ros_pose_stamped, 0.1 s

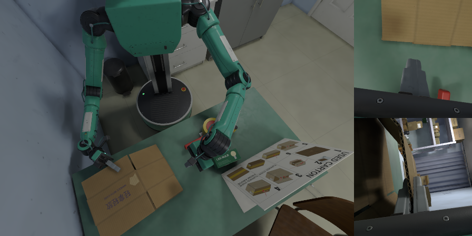R 734 -219 875, 62 79 1, -1 0 100, 3. L 758 111 926, 19 -50 -85, -94 -35 0, 0. Base. Camera 860 71 1658, -41 2 -91, 11 99 -3
right_pose: {position: {x: 0.7342, y: -0.2191, z: 0.8752}, orientation: {x: 0.228, y: 0.667, z: 0.670, w: 0.233}}
right_gripper: {position: 0.0029}
left_pose: {position: {x: 0.7583, y: 0.1111, z: 0.9256}, orientation: {x: 0.788, y: -0.549, z: 0.228, w: 0.159}}
left_gripper: {position: 0.0000}
base: {forward: 0.0000, left: 0.0000, turn_left: 0.000}

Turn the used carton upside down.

right_pose: {position: {x: 0.7283, y: -0.2105, z: 0.9113}, orientation: {x: 0.271, y: 0.694, z: 0.637, w: 0.201}}
right_gripper: {position: 0.0000}
left_pose: {position: {x: 0.7583, y: 0.1113, z: 0.9256}, orientation: {x: 0.788, y: -0.549, z: 0.228, w: 0.158}}
